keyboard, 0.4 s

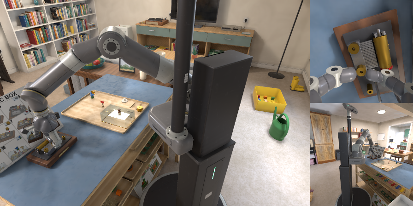R -497 693 723, 0 100 0, -77 0 64, 15, tips 0 -21 158, 30 114 166, 0 18 160, -30 113 166. Base. Camera 1566, 0 54 84, 100 0 0

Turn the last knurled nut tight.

> q45 z3 index 0 9 -7 ring 0 8 -6
